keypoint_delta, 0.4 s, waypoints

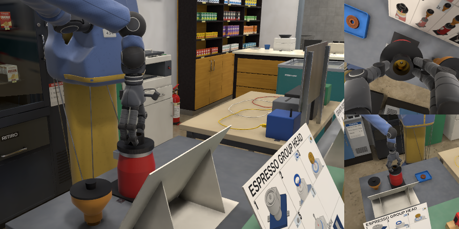R -124 379 1067, 0 100 1, -28 0 -96, 57, tips 0 -41 176, 15 39 178, -15 39 178. Base. Camera 588, 0 28 96, 100 0 0

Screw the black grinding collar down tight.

R500500500499499493502499506t500500500i500495501m500493500 B500500500
